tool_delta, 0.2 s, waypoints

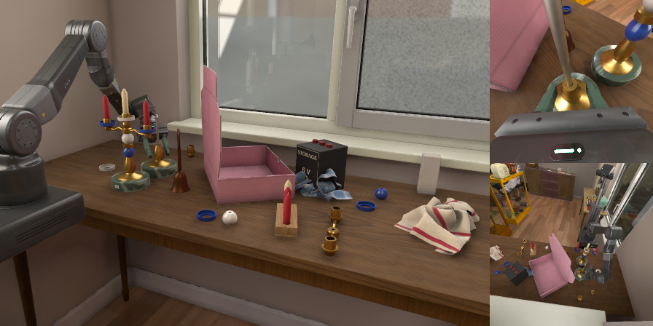R -313 440 1451, 35 67 -66, -88 0 -47, 57. Base. Camera 1373, 0 31 95, 100 -2 0

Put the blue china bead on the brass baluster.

R517500487498498502504 B500500500
